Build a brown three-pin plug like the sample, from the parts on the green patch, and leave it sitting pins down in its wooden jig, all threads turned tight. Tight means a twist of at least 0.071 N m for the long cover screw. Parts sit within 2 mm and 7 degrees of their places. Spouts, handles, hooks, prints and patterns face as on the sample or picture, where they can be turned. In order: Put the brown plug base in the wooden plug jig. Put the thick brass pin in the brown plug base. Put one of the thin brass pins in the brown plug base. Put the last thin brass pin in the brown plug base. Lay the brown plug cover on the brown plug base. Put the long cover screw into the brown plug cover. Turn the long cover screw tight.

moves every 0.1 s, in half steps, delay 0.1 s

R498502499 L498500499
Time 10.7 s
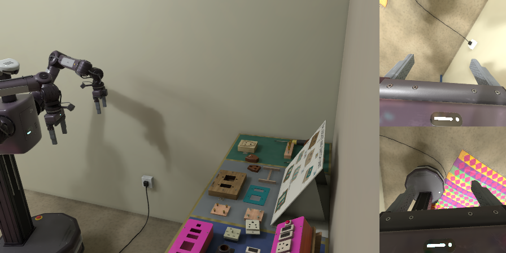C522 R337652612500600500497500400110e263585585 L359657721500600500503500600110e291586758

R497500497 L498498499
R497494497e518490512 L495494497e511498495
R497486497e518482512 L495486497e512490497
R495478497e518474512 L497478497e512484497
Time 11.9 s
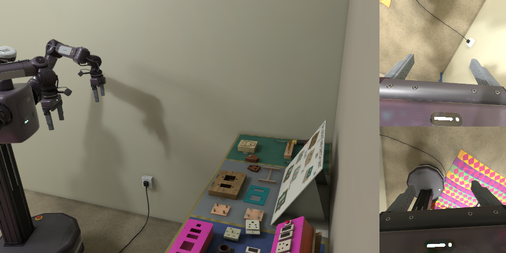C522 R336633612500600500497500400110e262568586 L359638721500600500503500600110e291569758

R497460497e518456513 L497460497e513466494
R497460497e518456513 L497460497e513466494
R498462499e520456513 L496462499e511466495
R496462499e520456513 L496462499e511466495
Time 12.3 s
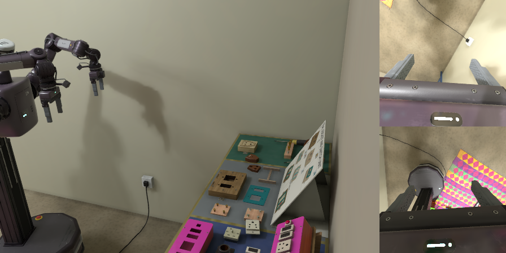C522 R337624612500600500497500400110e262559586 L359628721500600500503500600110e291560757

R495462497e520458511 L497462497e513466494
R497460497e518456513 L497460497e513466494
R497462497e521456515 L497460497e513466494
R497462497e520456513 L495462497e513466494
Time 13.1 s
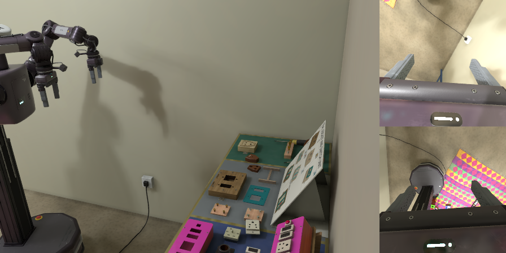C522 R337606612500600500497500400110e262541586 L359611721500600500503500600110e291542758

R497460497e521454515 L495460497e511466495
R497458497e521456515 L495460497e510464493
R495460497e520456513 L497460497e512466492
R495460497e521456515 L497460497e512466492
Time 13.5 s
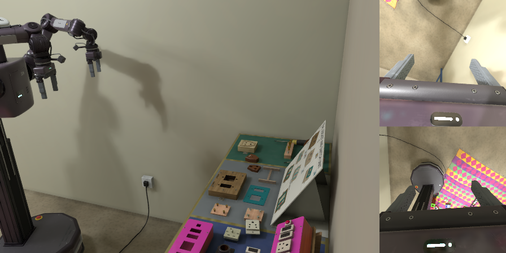C522 R337596612500600500497500400110e262532586 L359601721500600500503500600110e290532758

R497462497e521456515 L497462497e513466494
R497462497e521456515 L495462497e513466494
R497462497e521456515 L495462497e513466494
R495460497e521456515 L495458497e512466492
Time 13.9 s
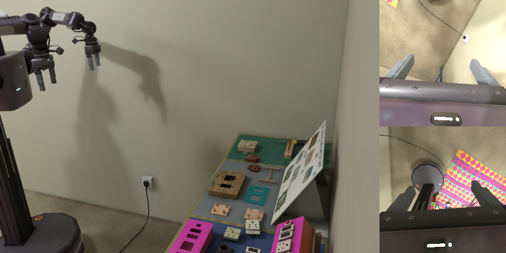C522 R337588612500600500497500400110e262523586 L359592721500600500503500600110e290523758

R495460495e521456515 L495460497e512466492
R495460495e521456515 L497460497e512466492
R497462497e523456514 L497462497e515466494
R497460497e523454514 L495462497e515466494
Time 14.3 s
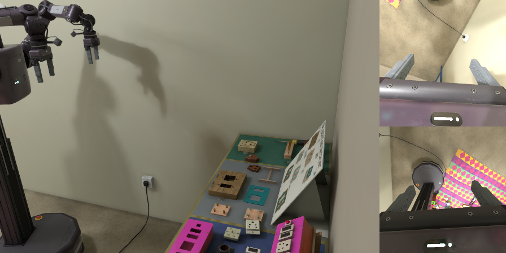C522 R337578612500600500497500400110e262514586 L360583721500600500503500600110e290514758

R497460497e523454514 L495460497e513466494
R495460497e521454515 L495458497e512466492
R495462497e523456514 L495462497e513466494
R495468495e524458510 L495468497e515468496
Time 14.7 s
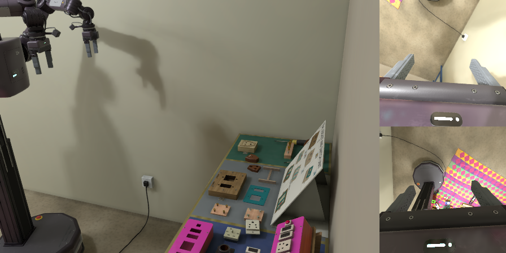C522 R337569612500600500497500400110e262505586 L359574721500600500503500600110e290505758

R496476495e526464509 L497476497e516474498
R497484497e524474512 L497484497e515486496
R497490497e523484516 L497492497e513496494
hold
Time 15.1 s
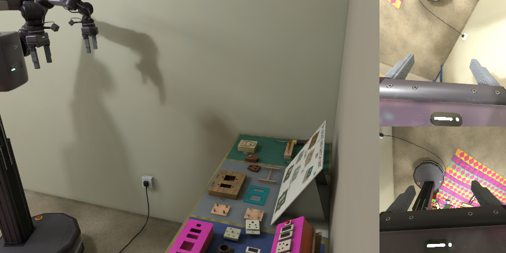C522 R337565612500600500497500400110e262498585 L359569721500600500503500600110e291498759

L495498497
hold
hold
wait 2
L497502497
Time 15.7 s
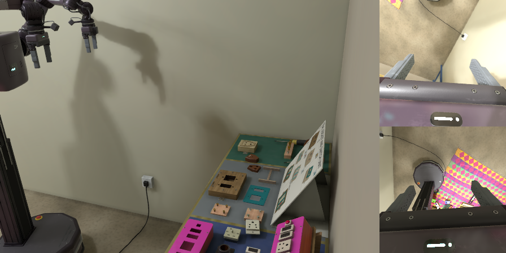C522 R337564612500600500497500400110e262498585 L359569721500600500503500600110e291498759

L500508494502502499500
L502516491504504499500
L505524488504506499500
L506532486504506499500e535522492
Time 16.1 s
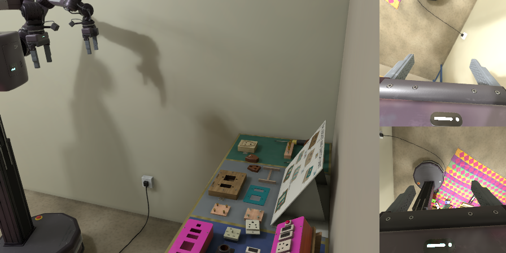C522 R337564612500600500497500400110e262498585 L360572720501600502505498600110e292498758

L510538483505508496500e540528493
L511544480505510496500e540530488
L512552476505512496500e544532485
L515558471505514496500e548536484
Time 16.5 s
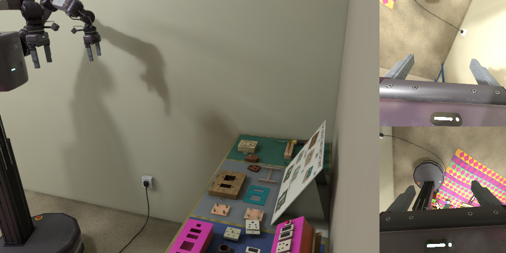C522 R337564612500600500497500400110e262498585 L364581716503600505512494599110e298502757

L513564467505514495500e549542484
L512570461503516495500e548548484
L510576455502518493500e549552484
L508580450500518494500e551558483
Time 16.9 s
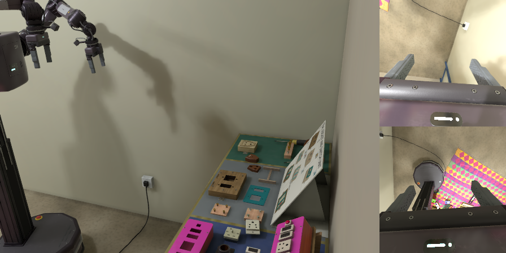C522 R337564612500600500497500400110e262498585 L368596709507599508524491597110e306510754

L502584443498516492500e549564484
L498588436495516491500e548572484
L492588429495518491500e545578483
L486588423493516490500e541582484
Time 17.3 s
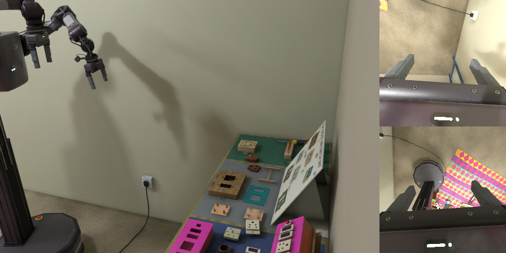C522 R337564612500600500497500400110e262498585 L369615696514599505536490593110e316522751

L481586418488514489500e537588485
L476584415485512490500e532592487
L468580411483510490500e525596487
L463574409483506490500e518602484
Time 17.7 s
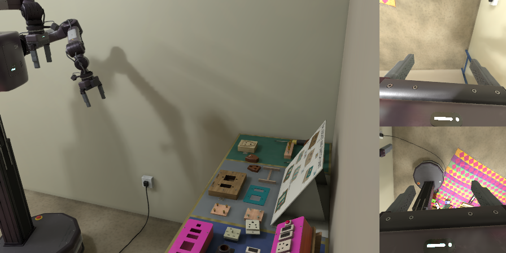C522 R337564612500600500497500400110e262498585 L365634678521598494544496589110e324540747

L457568408480502489500e511600487
L454560411478498490500e504600491
L452552414477494492500e496602493
L452544418477490492500e488604493
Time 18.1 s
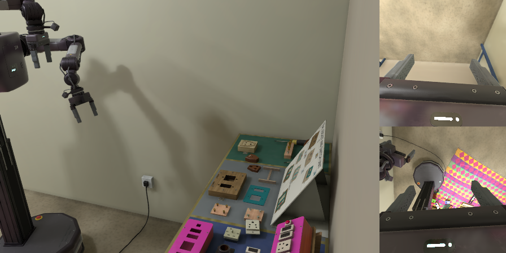C522 R337564612500600500497500400110e262498585 L356649658528594479545506589110e327562743

R495502497 L452538426477486492500e477606494
L453532437479482493500e470604496
L455526446480476497500e463598494
L457524458483472499500e457592496
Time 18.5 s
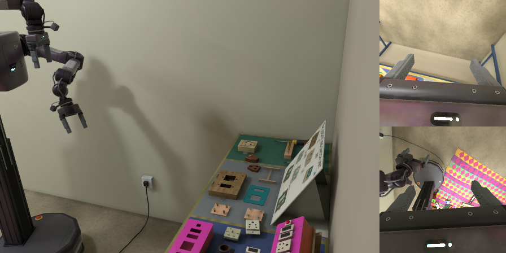C522 R337564612500600500497500400110e262498585 L346656643535588468534520592110e322585739

L460522470487470498500e451588495
L463520479490468501500e447582496
L465518487488464503500e443574498
L469514494487456506500e439566499
